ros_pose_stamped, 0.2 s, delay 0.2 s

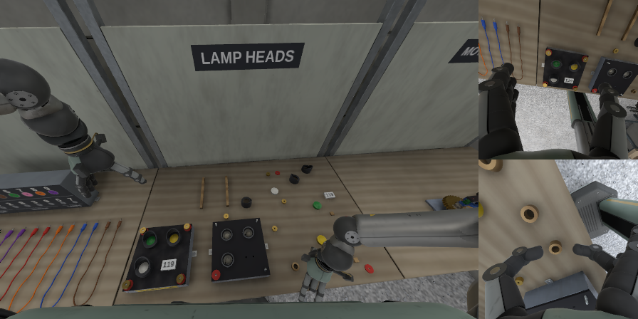R 244 -270 65, -1 1 -100, -93 37 1, 41, tips 0 -31 129, 23 102 129, 0 28 130, -23 98 133. L 425 380 391, -1 0 -100, 17 -98 0, 126, tips 0 76 145, 23 -74 147, 0 -74 147, -23 -74 147. Base. Camera 134 0 802, 69 -1 -73, -1 -100 0
right_pose: {position: {x: 0.2436, y: -0.2702, z: 0.0645}, orientation: {x: 0.563, y: -0.826, z: -0.006, w: 0.002}}
right_gripper: {position: 0.0414}
right_thumb: {thumb_x: 0.0000, thumb_y: -0.0307, thumb_z: 0.1287}
right_index: {index_x: 0.0230, index_y: 0.1025, index_z: 0.1291}
right_middle: {middle_x: 0.0000, middle_y: 0.0284, middle_z: 0.1304}
right_ring: {ring_x: -0.0230, ring_y: 0.0985, ring_z: 0.1328}
left_pose: {position: {x: 0.4247, y: 0.3803, z: 0.3905}, orientation: {x: 0.996, y: 0.088, z: -0.003, w: 0.002}}
left_gripper: {position: 0.1261}
left_thumb: {thumb_x: 0.0000, thumb_y: 0.0757, thumb_z: 0.1449}
left_index: {index_x: 0.0230, index_y: -0.0740, index_z: 0.1466}
left_middle: {middle_x: 0.0000, middle_y: -0.0740, middle_z: 0.1466}
left_ring: {ring_x: -0.0230, ring_y: -0.0740, ring_z: 0.1466}
base: {forward: 0.0000, left: 0.0000, turn_left: 0.000}

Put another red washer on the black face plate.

right_pose: {position: {x: 0.2470, y: -0.3722, z: 0.0543}, orientation: {x: 0.505, y: -0.863, z: -0.005, w: -0.001}}
right_thumb: {thumb_x: 0.0000, thumb_y: -0.0299, thumb_z: 0.1288}
right_index: {index_x: 0.0230, index_y: 0.1027, index_z: 0.1287}
right_middle: {middle_x: 0.0000, middle_y: 0.0285, middle_z: 0.1303}
right_ring: {ring_x: -0.0230, ring_y: 0.1026, ring_z: 0.1288}
left_pose: {position: {x: 0.4247, y: 0.3797, z: 0.3908}, orientation: {x: 0.996, y: 0.087, z: -0.003, w: 0.002}}
base: {forward: 0.0001, left: 0.0000, turn_left: 0.000}
